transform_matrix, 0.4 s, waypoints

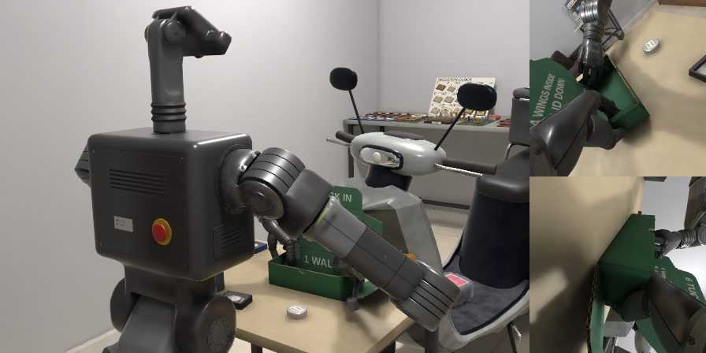R 513 -132 807, 85 -1 -53, 1 100 0, 0, tips 11 40 123, 23 52 125, 6 51 124, -10 43 56, -22 42 51. L 464 70 812, 2 2 -100, 2 100 3, 5, tips 15 -34 124, 22 -54 123, 6 -53 121, -10 -44 55, -22 -42 51. Base. Camera -787 -795 1407, 79 58 -22, 58 -81 -4
right matrix: -0.529 0.014 0.848 0.513 0.011 1.000 -0.010 -0.132 -0.848 0.004 -0.529 0.807; gripper: 0.000; thumb: 0.011 0.040 0.123; index: 0.023 0.052 0.125; middle: 0.006 0.051 0.124; ring: -0.010 0.043 0.056; little: -0.022 0.042 0.051
left matrix: -1.000 0.016 0.021 0.464 0.016 1.000 0.025 0.070 -0.020 0.025 -0.999 0.812; gripper: 0.005; thumb: 0.015 -0.034 0.124; index: 0.022 -0.054 0.123; middle: 0.006 -0.053 0.121; ring: -0.010 -0.044 0.055; little: -0.022 -0.042 0.051
base: 0.000 0.000 0.000

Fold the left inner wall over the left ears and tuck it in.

right matrix: -0.545 0.014 0.838 0.510 0.007 1.000 -0.012 -0.132 -0.838 -0.001 -0.545 0.798; thumb: 0.021 0.077 0.103; index: 0.018 0.033 0.116; middle: 0.005 0.034 0.114
left matrix: -1.000 0.008 0.003 0.464 0.008 1.000 0.005 0.072 -0.003 0.005 -1.000 0.798; gripper: 0.011; thumb: 0.015 -0.031 0.123; index: 0.022 -0.059 0.123; middle: 0.006 -0.058 0.121; little: -0.021 -0.041 0.052
